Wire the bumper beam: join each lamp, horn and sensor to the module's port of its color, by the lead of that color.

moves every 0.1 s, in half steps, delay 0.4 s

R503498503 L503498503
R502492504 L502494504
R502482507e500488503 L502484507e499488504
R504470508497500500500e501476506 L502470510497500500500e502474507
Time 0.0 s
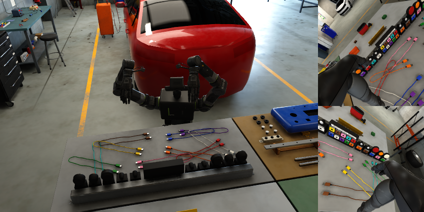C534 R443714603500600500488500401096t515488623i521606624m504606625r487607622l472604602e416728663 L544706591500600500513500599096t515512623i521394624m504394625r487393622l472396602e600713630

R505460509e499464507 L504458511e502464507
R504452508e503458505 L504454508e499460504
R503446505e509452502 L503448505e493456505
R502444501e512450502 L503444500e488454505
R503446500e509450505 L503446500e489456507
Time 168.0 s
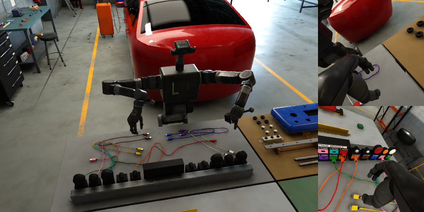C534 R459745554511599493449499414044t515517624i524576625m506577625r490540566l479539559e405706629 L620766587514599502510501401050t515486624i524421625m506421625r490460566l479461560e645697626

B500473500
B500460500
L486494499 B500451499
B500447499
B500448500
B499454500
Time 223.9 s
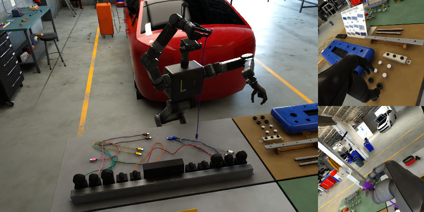C534 R561599571594522472471499404012t515532624i524559626m506559624r490543556l478542551e478654613 L671744625494599487411500545045t515483624i523424625m506423625r490460566l478461560e674703719

hold
hold
hold
hold
hold
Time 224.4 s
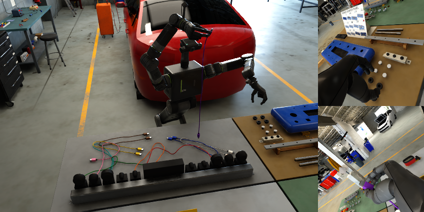C534 R561599571594522472471499404012t515532624i524559626m506559624r490543556l478542551e478654613 L671744625494599487411500545045t515483624i523424625m506423625r490460566l478461560e674703719

hold
hold
hold
hold
hold
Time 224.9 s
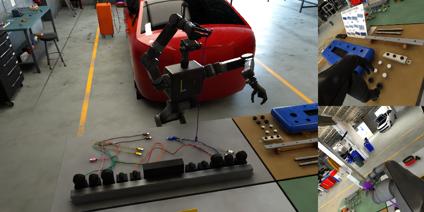C534 R561599571594522472471499404012t515532624i524559626m506559624r490543556l478542551e478654613 L671744625494599487411500545045t515483624i523424625m506423625r490460566l478461560e674703719

hold
hold
hold
hold
hold
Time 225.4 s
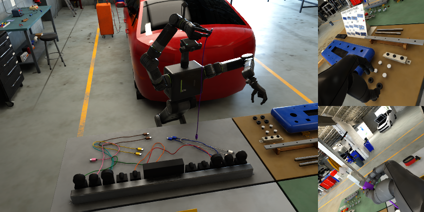C534 R561599571594522472471499404012t515532624i524559626m506559624r490543556l478542551e478654613 L671744625494599487411500545045t515483624i523424625m506423625r490460566l478461560e674703719

hold
hold
hold
hold
hold
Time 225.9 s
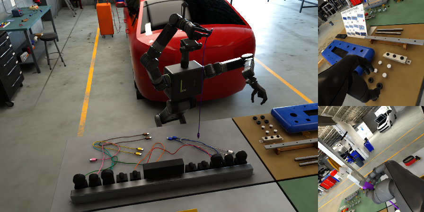C534 R561599571594522472471499404012t515532624i524559626m506559624r490543556l478542551e478654613 L671744625494599487411500545045t515483624i523424625m506423625r490460566l478461560e674703719

hold
hold
hold
hold
hold
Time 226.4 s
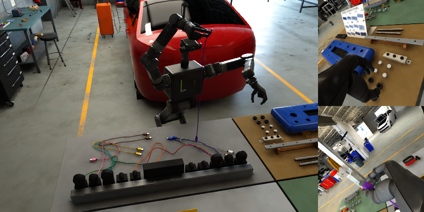C534 R561599571594522472471499404012t515532624i524559626m506559624r490543556l478542551e478654613 L671744625494599487411500545045t515483624i523424625m506423625r490460566l478461560e674703719

hold
hold
hold
hold
hold
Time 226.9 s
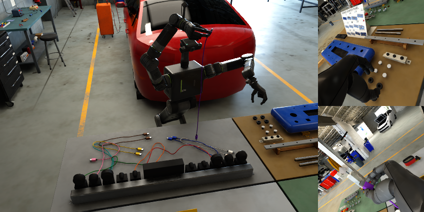C534 R561599571594522472471499404012t515532624i524559626m506559624r490543556l478542551e478654613 L671744625494599487411500545045t515483624i523424625m506423625r490460566l478461560e674703719

Rt503526490i497485494
hold
hold
hold
hold
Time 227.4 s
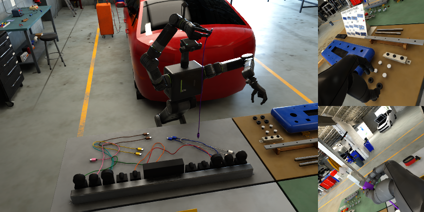C534 R561599571594522472471499404012t515532624i524559626m506559624r490543556l478542551e478654613 L671744625494599487411500545045t515483624i523424625m506423625r490460566l478461560e674703719

hold
hold
hold
hold
R502498504
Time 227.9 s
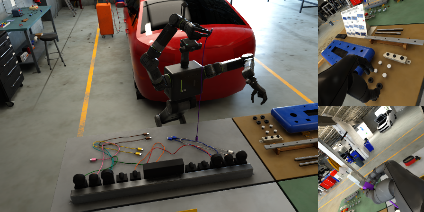C534 R561599571594522472471499404012t514532624i522559626m506558624r490543556l478542551e478654613 L671744625494599487411500545045t515483624i523424625m506423625r490460566l478461560e674703719

R510500510
R520500519
R527502527
R531502531
R534504534
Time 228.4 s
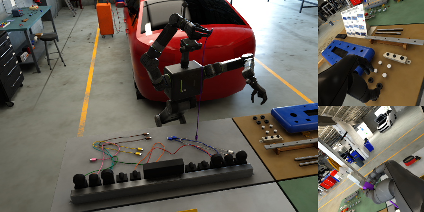C534 R561599572594522472471499404012t514532624i522559626m506558624r490543556l478542551e479654613 L671744625494599487411500545045t515483624i523424625m506423625r490460566l478461560e674703719

R534504534
R533504532e516486516
R534502534
R534502534
R534502534
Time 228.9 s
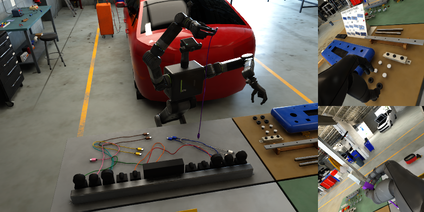C534 R570600579593522472471499404012t514532624i522559626m506558624r490543556l478542551e482652615 L671744625494599487411500545045t515483624i523424625m506423625r490460566l478461560e674703719

R533504532
R533504532
R531508528
R525522523
R514540517
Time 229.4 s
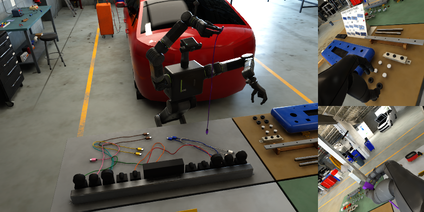C534 R580601589593522472471499404012t514532624i522559626m506558624r490543556l478542551e488649619 L671744625494599487411500545045t515483624i523424625m506423625r490460566l478461560e674703719

R501558508
R486572504
R466582506502498504500
R447586513502498507500
R429588519504500508500
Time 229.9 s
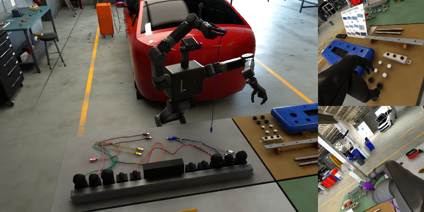C534 R587607595593522472471499404012t514532624i522559626m506558624r490543556l478542551e491648620 L671745625494599487411500545045t515483624i523424625m506423625r490460566l478461560e674703718

R418592523504500508500e414534488
R414594522504500511500
R415594518503502513500
R419594503506508515500
R427596484506514518500
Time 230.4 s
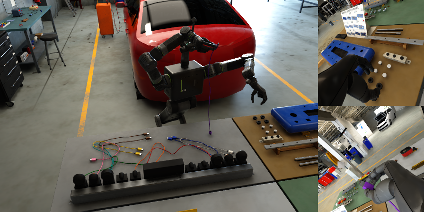C534 R575630599593525472472500404012t514532624i522559626m506558624r490543556l478542551e476655613 L671744625494599487411500545045t515483624i523424625m506423625r490460566l478461560e674703718

R433598465508520522500
R440598450511526525500e466528498
R441598443514530524500e474524497
R440598440514532524500e479524493 L498498499
R440598440514530524500t502526490i498486495
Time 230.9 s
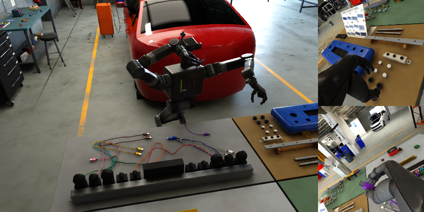C534 R554656599587537467465499406012t514532624i522559626m506558624r490543556l478542551e456666611 L671744625494599487411500545045t515483624i523424625m506423625r490460566l478461560e674703719

R440598440515530523500
R440600440516532521500
R440600440517532520500
R440598440517530520500e487524494
R440598440519530518500e486520499
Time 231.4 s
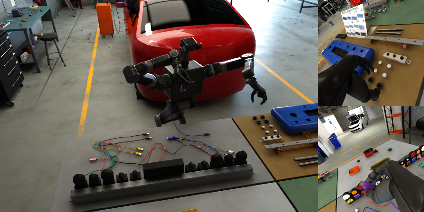C534 R538682584566558452442499419012t514532624i522559626m506559624r490543556l478542551e449674609 L671744625494599487411500545045t515483624i523424625m506423625r490460566l478461560e674703719

R442596442520530517500e492532485
R440600440521530515500
R442600439521530515500
R439600436523532514500
R440598437524530512500
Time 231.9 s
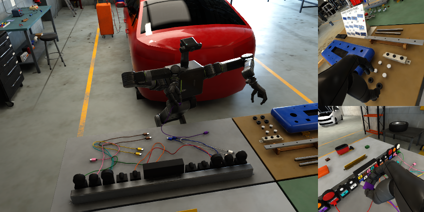C534 R519712567538577449420500440012t514532624i522559626m506559624r490543556l478542551e445684605 L671744625494599487411500545045t515483624i523424625m506423625r490460566l478461560e674703719

R442600439524530512500
R440600437524530509500e510528482
R443598437524530509500e518524478
R448600434525526508500e523524475
R462602430525520505500
